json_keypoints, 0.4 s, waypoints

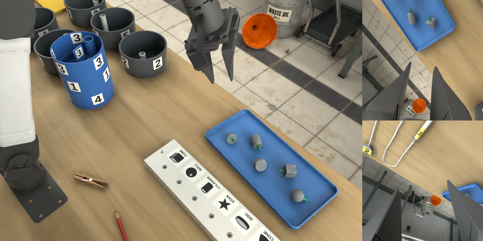R 340 -299 119, 44 7 -89, -68 68 -28, 75. L 436 132 143, 25 -31 -92, -47 79 -40, 36. Camera 83 -119 539, 44 45 -78, 71 -70 0
{"right": {"points": [287.1, -306.9, 226.6, 372.4, -330.8, 132.7, 308.1, -266.3, 105.9]}, "left": {"points": [405.7, 169.7, 252.9, 422.6, 154.4, 131.8, 449.0, 110.3, 153.9]}}

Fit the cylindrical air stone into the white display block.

{"left": {"points": [424.1, 152.7, 242.5, 446.6, 133.3, 122.9, 450.7, 82.0, 145.0]}}
